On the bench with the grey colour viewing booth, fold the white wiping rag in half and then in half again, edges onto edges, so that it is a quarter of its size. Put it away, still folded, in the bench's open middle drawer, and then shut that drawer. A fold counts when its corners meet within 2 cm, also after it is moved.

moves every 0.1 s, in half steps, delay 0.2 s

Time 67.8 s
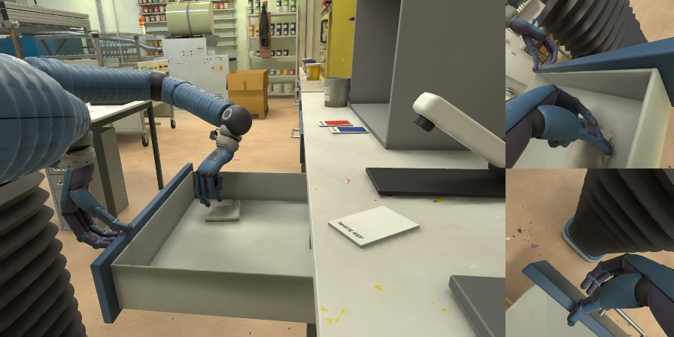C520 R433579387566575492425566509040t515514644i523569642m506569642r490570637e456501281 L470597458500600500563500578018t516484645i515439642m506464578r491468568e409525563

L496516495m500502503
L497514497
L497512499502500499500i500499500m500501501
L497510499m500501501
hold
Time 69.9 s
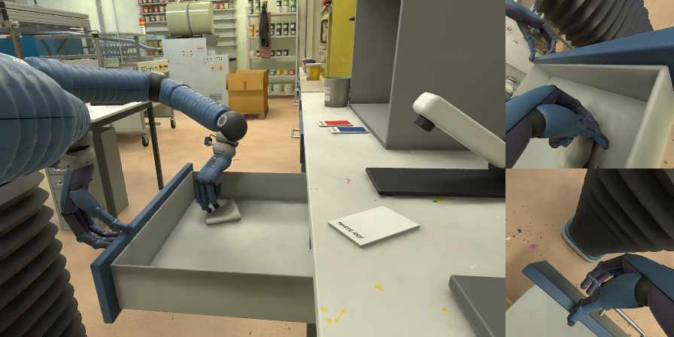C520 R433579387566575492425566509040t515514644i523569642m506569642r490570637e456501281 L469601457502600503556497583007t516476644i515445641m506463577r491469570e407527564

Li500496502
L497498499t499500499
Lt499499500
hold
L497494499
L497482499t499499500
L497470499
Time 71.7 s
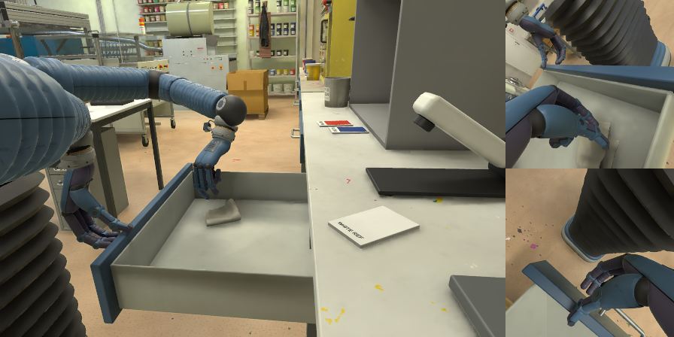C520 R433579387566575492425566509040t515514644i523569642m506569642r490570637e456501281 L469590457502600502556497583009t516476644i515441643m506463577r491469570e406524565

L498518486499472498500
L497518488499478498500m500501502
L498516490500484500500
L499514494500490500500
L498514496m501501502
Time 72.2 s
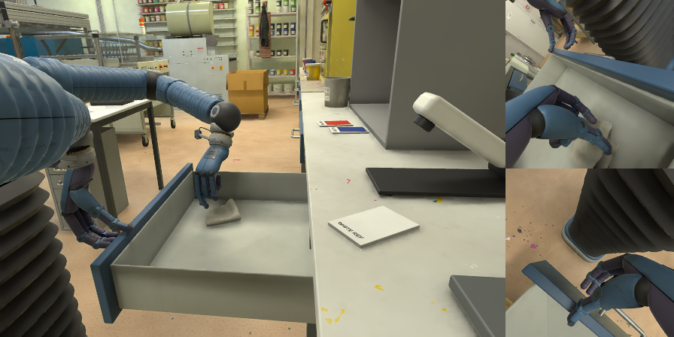C520 R433579387566575492425566509040t515514644i523569642m506569642r490570637e456501281 L469595454501600503535497594021t516484645i515432643m506465578r491469570e404525566

L497514499
L497512499e505500498
L499512498
L499510498
L497506499
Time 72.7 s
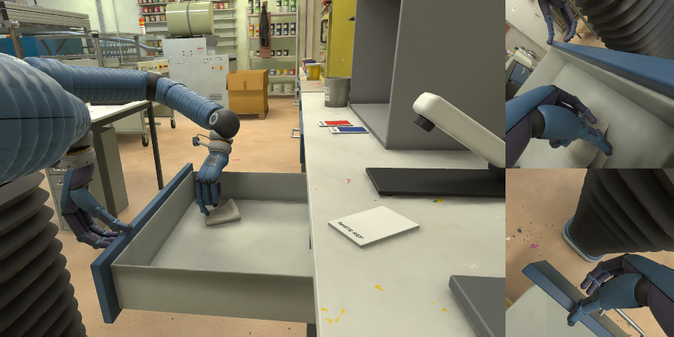C520 R433579387566575492425566509040t515514644i523569642m506569642r490570637e456501281 L469600454501600503532497595021t516485645i515432643m506465579r491469570e404526566

L498502501
L498502501502500499500
Lt498500499
Lt497500499
Lt498499500i500501500
L497502497502496499500t498496500i500504500
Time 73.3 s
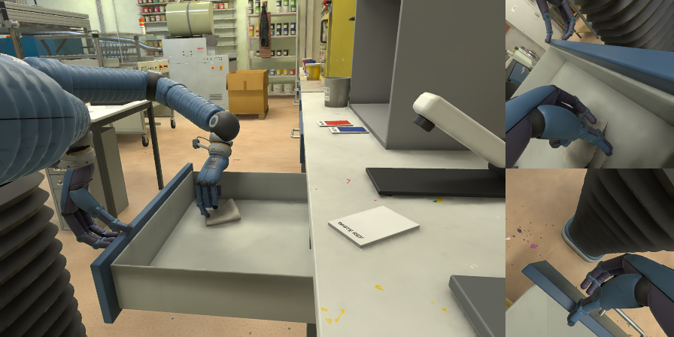C520 R433579387566575492425566509040t515514644i523569642m506569642r490570637e456501281 L469601454501600502532497595021t516485644i515432642m506465579r491469570e404526566

L496502495502492499500t499495500
L496500495500490500500i500504501
L495500494500490500500i500501500
L496500495502492499500t499490500i501507498m500501499r500499497
L497502497502492499500t499483500i501513496m500500496r500500496
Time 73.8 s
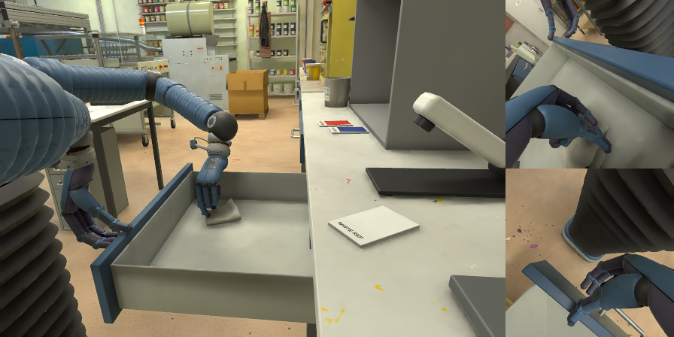C520 R433579387566575492425566509040t515514644i523569642m506569642r490570637e456501281 L469601453501600502526497597014t517481645i515438642m506465579r491469570e403526566

L495500498500494500500t499482500i501513496r500500496
L495500498i500508498m500500496r500499496
Lt499493500i500502501m500500496r500499496
Lt499497500i500499502
Lt499499500i500498502m501500496r500499497
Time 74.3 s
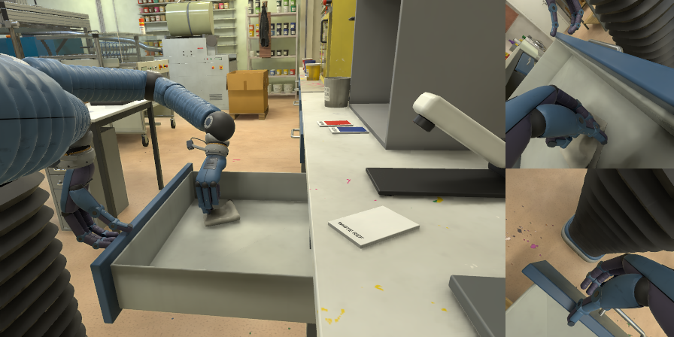C520 R433579387566575492425566509040t515514644i523569642m506569642r490570637e456501281 L468601452501600503522497598000t517468645i516451638m506463575r491468565e402525567

Li499498501
Lt499501499i499497501m501501497r500499499
L495502498m500502499r500500502
L490502498i499498501m500503500r500501503
L488500499t498500500m500503502r500501504
